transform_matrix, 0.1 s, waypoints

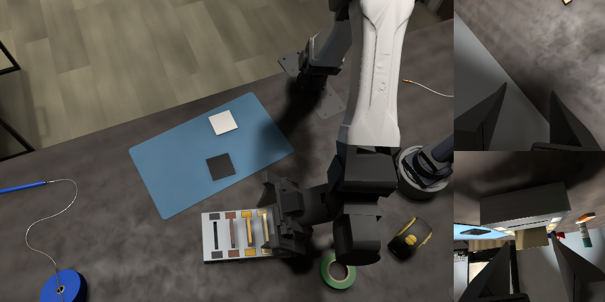R 338 -39 57, 73 -32 -60, 39 92 -3, 72. L 372 303 154, 48 -14 -86, -81 -45 -38, 75. Camera 483 92 714, -21 -40 -89, -89 45 0
right matrix: -0.562 0.388 0.731 0.338 0.213 0.921 -0.325 -0.039 -0.799 -0.027 -0.600 0.057; gripper: 0.072
left matrix: 0.337 -0.807 0.485 0.372 -0.881 -0.452 -0.139 0.303 0.331 -0.381 -0.863 0.154; gripper: 0.075

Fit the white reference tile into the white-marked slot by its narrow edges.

right matrix: -0.553 0.386 0.738 0.338 0.211 0.922 -0.325 -0.039 -0.806 -0.024 -0.592 0.067
left matrix: 0.337 -0.807 0.485 0.372 -0.881 -0.451 -0.139 0.302 0.331 -0.381 -0.863 0.154
